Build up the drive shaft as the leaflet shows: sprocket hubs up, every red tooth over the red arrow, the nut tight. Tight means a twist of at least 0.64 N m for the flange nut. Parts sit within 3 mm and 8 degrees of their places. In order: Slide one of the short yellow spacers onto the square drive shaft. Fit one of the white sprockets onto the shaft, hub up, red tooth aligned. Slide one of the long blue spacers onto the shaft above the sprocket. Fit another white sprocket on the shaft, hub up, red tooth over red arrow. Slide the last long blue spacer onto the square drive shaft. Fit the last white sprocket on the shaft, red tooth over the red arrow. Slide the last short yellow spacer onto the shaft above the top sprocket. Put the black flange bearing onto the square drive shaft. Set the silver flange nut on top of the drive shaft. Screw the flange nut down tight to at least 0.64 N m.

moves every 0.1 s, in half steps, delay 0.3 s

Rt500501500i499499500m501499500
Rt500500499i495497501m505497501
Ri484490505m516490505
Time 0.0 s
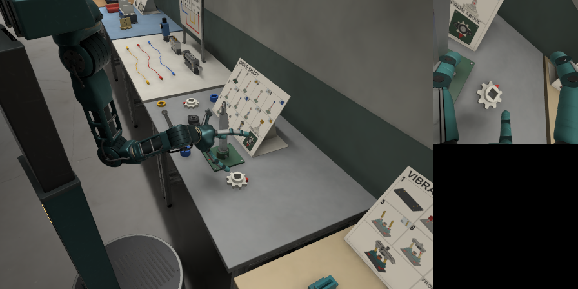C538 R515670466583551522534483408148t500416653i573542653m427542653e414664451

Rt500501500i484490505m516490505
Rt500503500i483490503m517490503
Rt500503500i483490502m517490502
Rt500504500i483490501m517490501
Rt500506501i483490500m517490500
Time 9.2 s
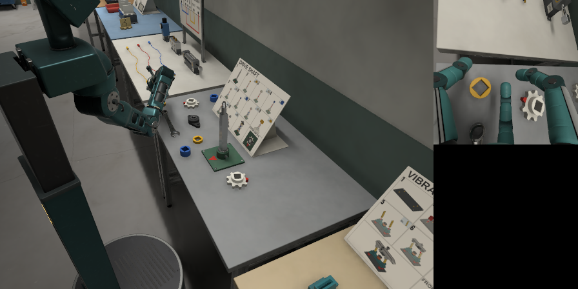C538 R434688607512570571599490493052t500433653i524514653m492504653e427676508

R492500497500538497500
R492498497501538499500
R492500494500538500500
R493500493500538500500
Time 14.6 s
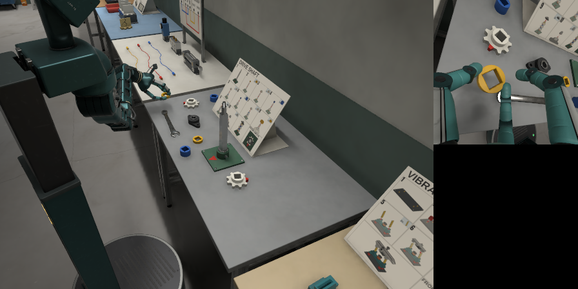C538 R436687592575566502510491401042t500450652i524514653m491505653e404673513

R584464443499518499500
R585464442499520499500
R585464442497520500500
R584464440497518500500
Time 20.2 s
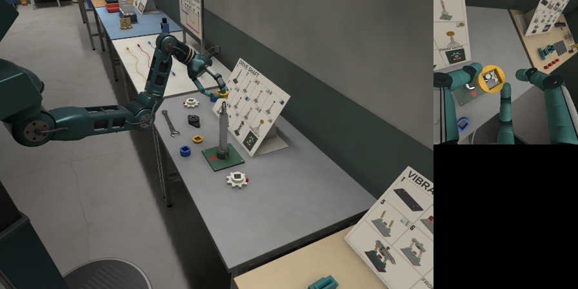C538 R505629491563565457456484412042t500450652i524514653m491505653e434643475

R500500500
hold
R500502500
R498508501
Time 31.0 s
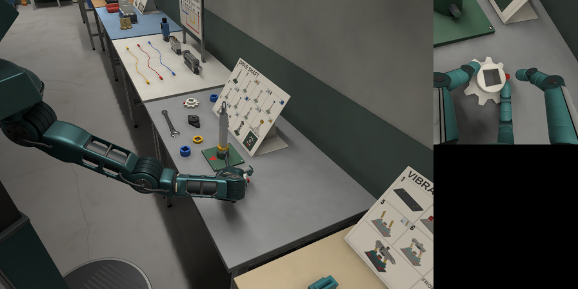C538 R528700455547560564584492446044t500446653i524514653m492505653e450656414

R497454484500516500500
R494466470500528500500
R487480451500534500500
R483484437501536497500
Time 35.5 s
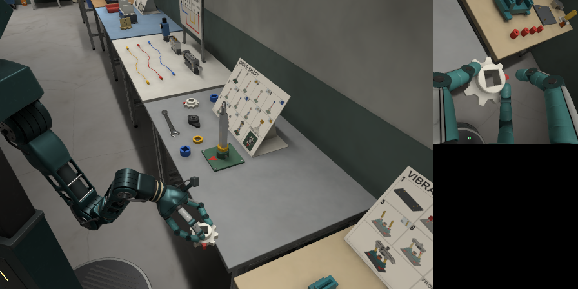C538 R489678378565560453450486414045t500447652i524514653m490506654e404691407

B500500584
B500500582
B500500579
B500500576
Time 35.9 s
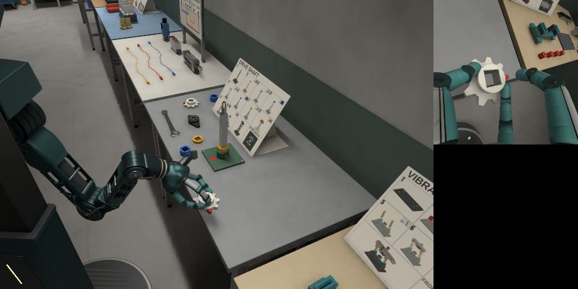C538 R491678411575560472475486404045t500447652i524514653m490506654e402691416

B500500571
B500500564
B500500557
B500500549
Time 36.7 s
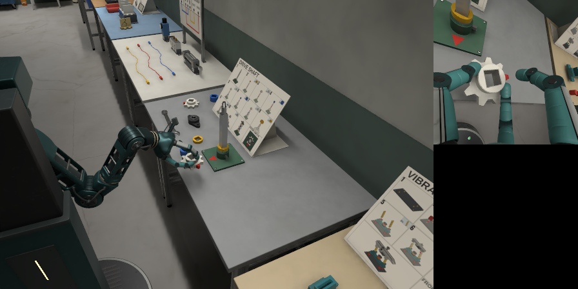C538 R478678459580560502513486402045t500447652i524514653m490506654e393691429

R502498497 B503500500
R501498498 B509500492
B518500485
B527499478
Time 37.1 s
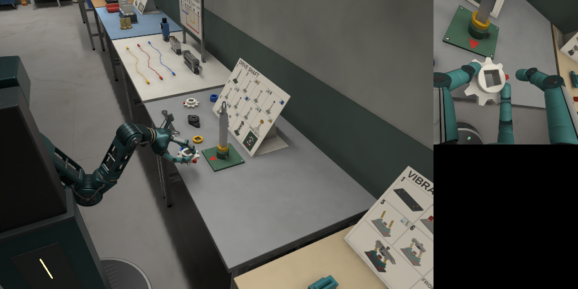C538 R476678464580560507518486403045t500447652i524514653m490506654e392691431

R498500504500502500500 B535499471
B543499465
B550498461
B556498455
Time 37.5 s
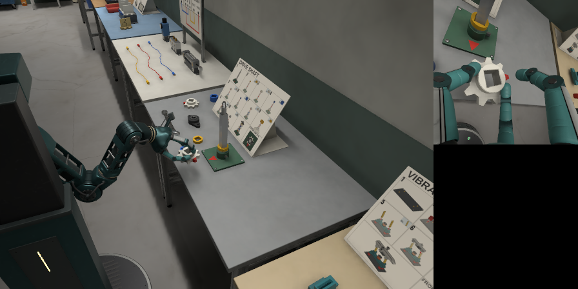C538 R475678466580560503514486402045t500447652i524514653m490506654e390691436

B561497451
B565497448
B569496445
R500500500 B572496444
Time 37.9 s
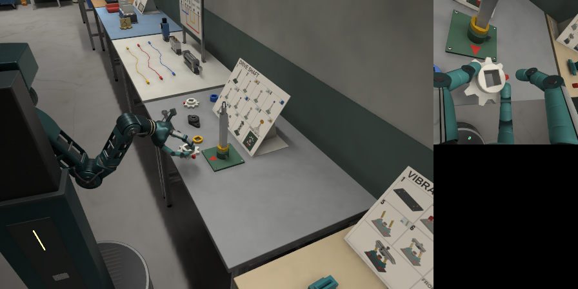C538 R474678472580560493501487401045t500447652i524514653m490506654e387691452

B573496442
B573496443
B572496443
B571496444
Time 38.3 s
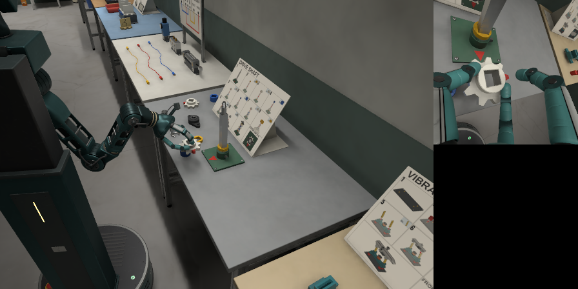C538 R474678481577560480485487402045t500447652i524514653m490506654e384691474

B567496447
B563497451
B558497455
B553497459
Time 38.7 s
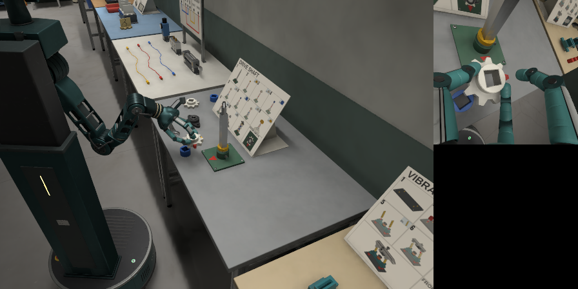C538 R476678489574560468470486405045t500447652i524514653m490506654e386691499

B546498464
R500500500 B538498471
B530499477
B522499483
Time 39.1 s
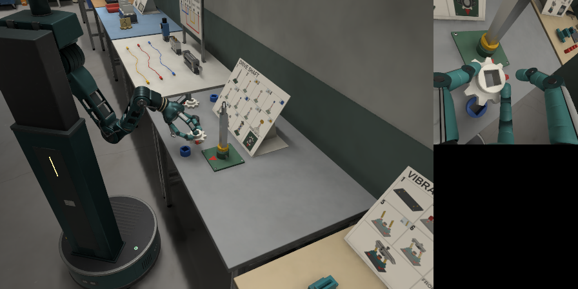C538 R478678497568560457456486411045t500447652i524514653m490506654e391691518

B514499491
hold
hold
hold
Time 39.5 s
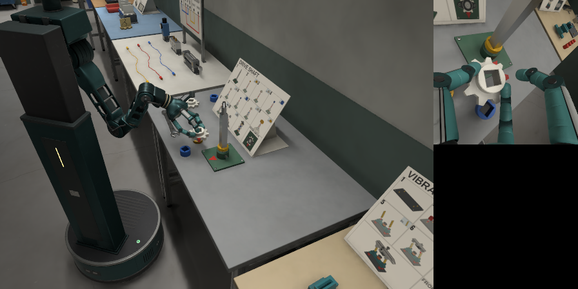C538 R480678501565560453451486414045t500447652i524514653m490506654e394691529

hold
hold
hold
R500498502
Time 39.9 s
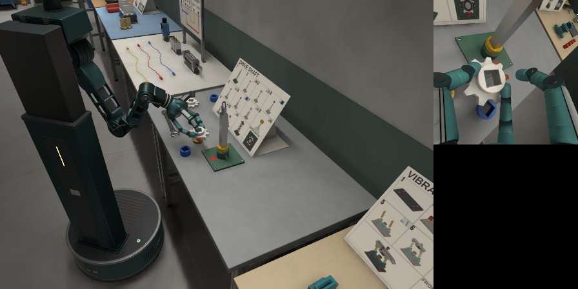C538 R480678501565560453451487414045t500447652i524514653m490506654e394691530

hold
hold
hold
R500498502
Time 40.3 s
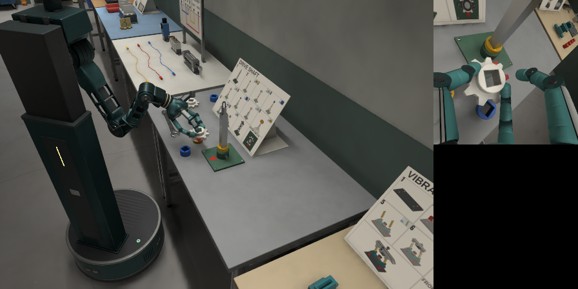C538 R480678501565560453450486414045t500447652i524514653m490506654e395691530

R502490502500504500500
R507478503500508500500
R513458506500516500500
R520438511498524500500
R525422516498532502500
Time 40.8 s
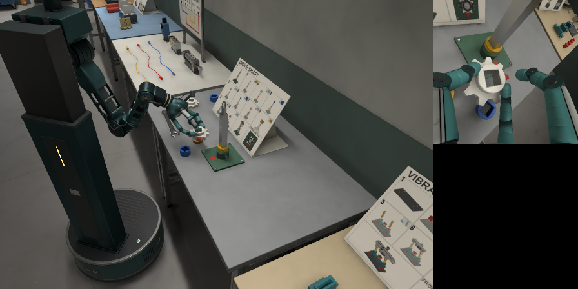C538 R480677501564560452449486415045t500447652i524514653m490506654e395691530

R526414518498536502500
R524410518500538500500
R520410519500538500500
R518410521498538500500
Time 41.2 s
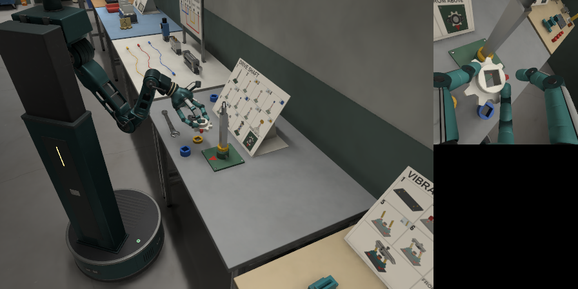C538 R483667502558560444439486422045t500447652i524514653m490506654e408685532

R518412519498538500500
R519416515500536500500
R521422506500536500500
R524432498498538502500
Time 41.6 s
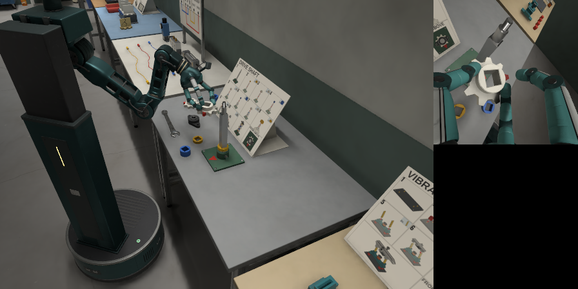C538 R488647506537560429418484444045t500447652i524514653m490506654e426670539

R529444491498538502500
R535458481498536500500
R540472472498536500500
R539488466498536500500
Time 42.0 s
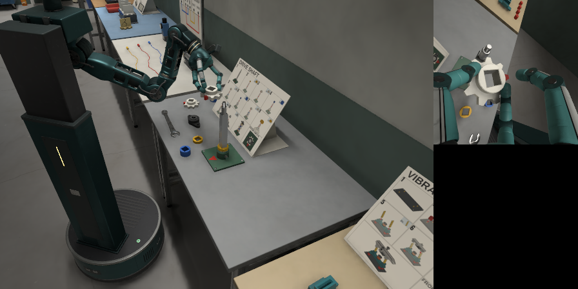C538 R492630508516560422406483469045t500447652i524514653m490506654e438652546

R536498465500536500500
R531510468500534500500
R522518474500530500500
R512532486500520500500
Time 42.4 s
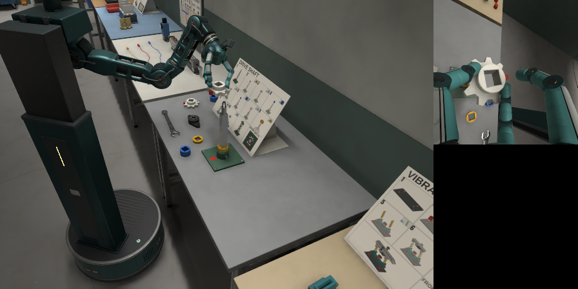C538 R499624502493559420402482496045t500447652i524514653m490506654e444637547

R505538495500512500500
R502536500
R500528500
R498516500
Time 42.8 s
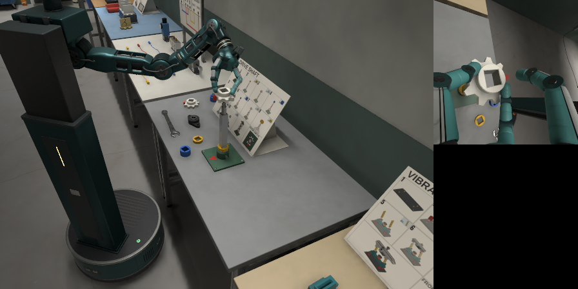C538 R503628497475559424403481517045t500447652i524514653m490506654e446627544

R498506500
hold
hold
R500510502498500498500
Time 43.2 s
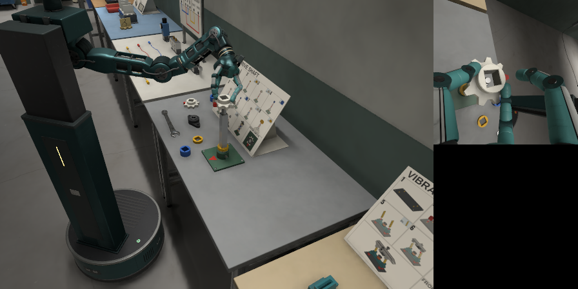C538 R503634497473559424404481519045t500447652i524514653m490506654e445631544

R500522502495498497500
R501530504495498497500
R500530502497498496500
R498528502
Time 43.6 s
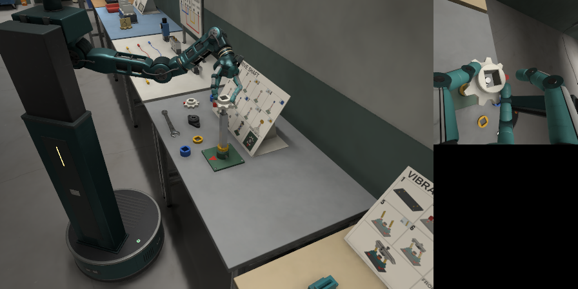C538 R503634497474559424404482519045t500447652i524514653m490506654e445632544

R498526500
R500520500
R500520500
R500520500
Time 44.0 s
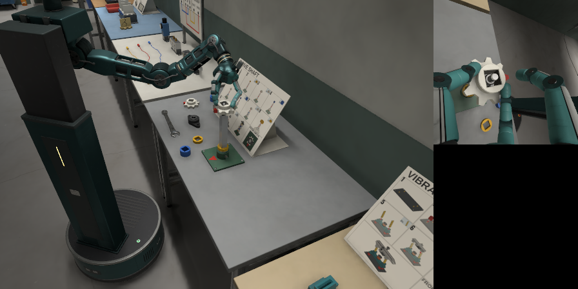C538 R504641497476558422403484518045t500447652i524514653m490506654e443638545

R498526500
R498540500
R500556500
R500568500
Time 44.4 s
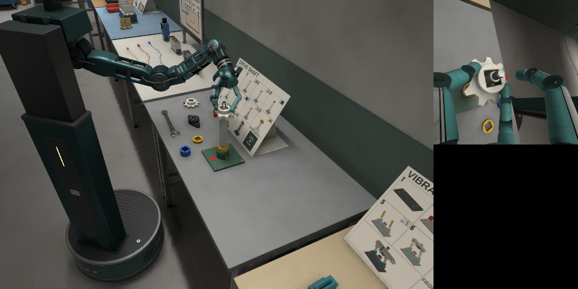C538 R504645497476558422403484518045t500447652i524514653m490506654e443641545

R500576500
R498578500
R498578500
R500576500
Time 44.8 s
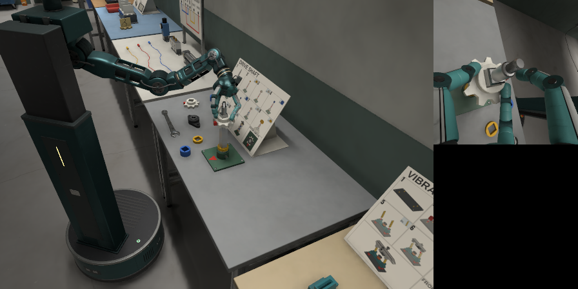C538 R504656497476558422403484518045t500447652i524514653m490506654e440647545

R500570500
R500554500
R498536500
R498524500
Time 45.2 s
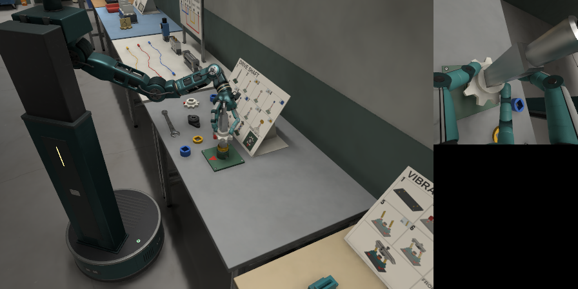C538 R503673497476558422403484519045t500447652i524514653m490506654e437654545

R498516500
R498508500
R496502501
hold
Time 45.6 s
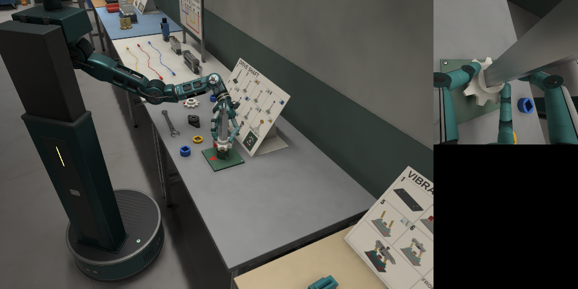C538 R503682497476558422403484518045t500447652i524514653m490506654e435657545

hold
Rt500488500m504498497
Rt500480498m506497496
Rt500477496m507496495
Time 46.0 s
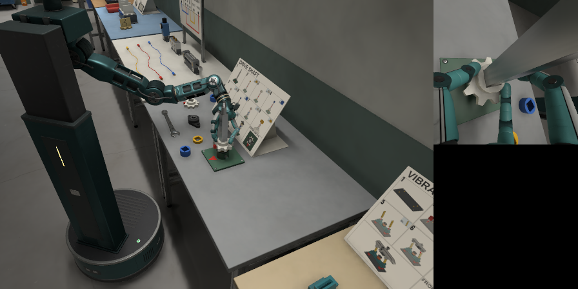C538 R503683497476558422403485518045t500447652i524514653m490506654e435658545

Rt500486498m506496495
Rt500500501m505497497
Rt500507502m503498499
Rt500507502m501499501
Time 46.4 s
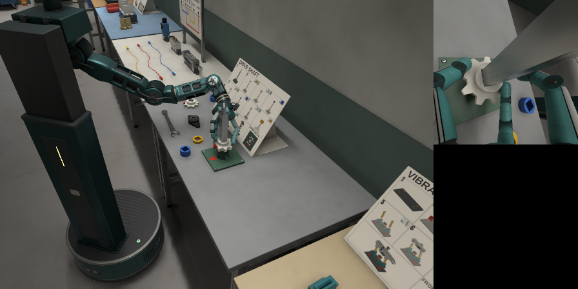C538 R503683497476558422403484518052t500432652i524514653m493504652e435658545

Rt500504501m500500502
Rm499501503
R500500500m498501502
Rm498501501
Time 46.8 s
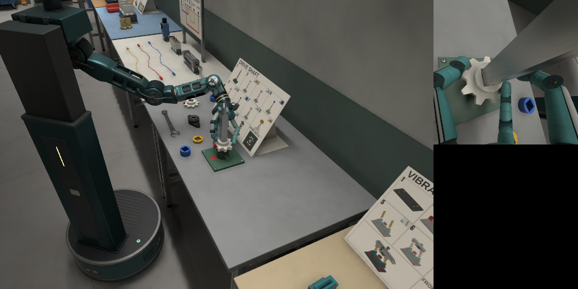C538 R503683497476558422403484518053t500430652i524514653m494503651e434658545

Rm499501499
Rm500500498
R499494506t500501500
R499484518m501500499
R508474541
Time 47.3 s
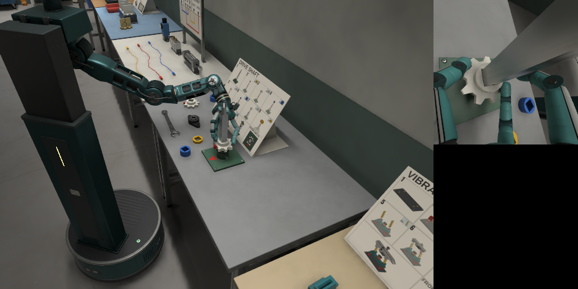C538 R503683498476558422403484518054t500432652i524514653m492505654e434658545

R513468561
R506468564500490498500
R489474549502480498500
R463486521504474497500
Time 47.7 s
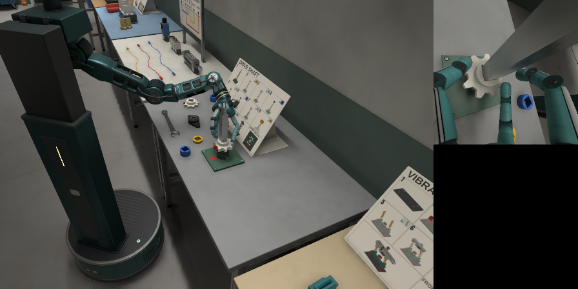C538 R503680501476558422403484518053t500432652i524514653m492504652e435657547

R443494498504472497500
R426502483502470498500
R410504476501468496500
R399512470501468496500
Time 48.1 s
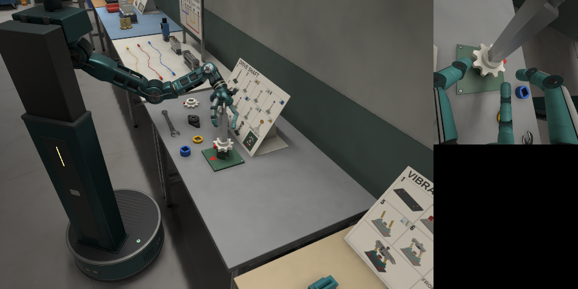C538 R502675512487559421401486506053t500432652i524514653m492504652e431663552

R394528465497470496500
R398540466495472495500
R407542468495474495500
R422534476497480496500
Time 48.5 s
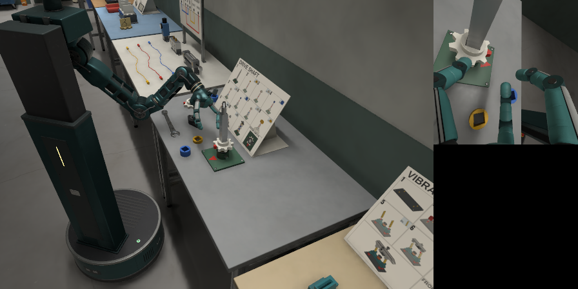C538 R484676507507561421402489482053t500432652i524514653m492504652e412682547

R446522483498486498500
R468514492
R487506496500498500500
hold
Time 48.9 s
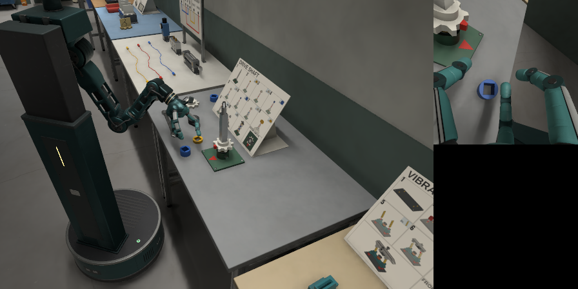C538 R465684501525558422407492464053t500432652i524514653m492504652e387695543

hold
R500510498
R502522498
R502538498
